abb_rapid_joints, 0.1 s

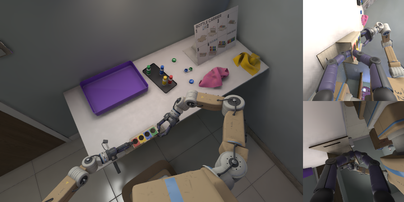R joints 78 58 -96 96 -44 41 -33, 342 -191 27, -18 82 -54, -94 2 34, 0, tips 0 -5 144, 0 7 147. L joints 73 32 -109 93 4 25 -122, 376 -24 47, -4 -97 -24, -6 -24 97, 0, tips 0 4 144, 0 -8 146. Torso joints 421. Base. Camera 164 1 963, 37 -27 -89, -55 -83 2
T_ROB_R: MoveAbsJ [77.6,57.8,-96.5,96.0,-43.9,41.3,-33.1], vmax, fine, tool0;
T_ROB_R: g_MoveTo 0.0;
T_ROB_R: Set_thumb [0.0,-4.7,144.2];
T_ROB_R: Set_index [0.0,7.2,146.5];
T_ROB_L: MoveAbsJ [72.5,32.2,-109.4,93.0,3.7,25.4,-121.7], vmax, fine, tool0;
T_ROB_L: g_MoveTo 0.0;
T_ROB_L: Set_thumb [0.0,3.7,144.5];
T_ROB_L: Set_index [0.0,-7.8,145.8];
Set_torso [420.9];
Set_base [0.0,0.0,0.0];

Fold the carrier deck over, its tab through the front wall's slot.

T_ROB_R: MoveAbsJ [77.9,55.3,-97.2,91.7,-46.0,45.0,-32.2], vmax, fine, tool0;
T_ROB_R: Set_thumb [0.0,21.2,127.3];
T_ROB_R: Set_index [0.0,-35.8,111.6];
T_ROB_L: MoveAbsJ [72.6,32.2,-109.4,92.9,3.6,25.4,-121.6], vmax, fine, tool0;
T_ROB_L: Set_thumb [0.0,-22.4,127.4];
T_ROB_L: Set_index [0.0,34.1,112.8];
Set_base [0.1,0.0,0.0];
